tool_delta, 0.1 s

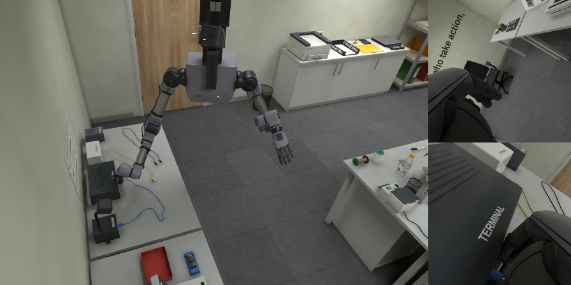R -516 1487 1315, -10 99 -4, -35 0 94, 12, tips 15 32 124, 21 59 125, 5 59 125, -11 41 59, -27 38 54. L 438 1108 1208, 41 90 -13, 2 14 99, 96, tips 15 12 123, 26 -105 124, 5 -106 125, -16 -106 122, -40 -102 103. Base. Camera 1535, 4 65 76, 100 -6 0

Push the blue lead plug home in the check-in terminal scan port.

R500500500500500500489t504532485i498481492m500484492r500501498l500501498 L500500500t500500500 B500500500
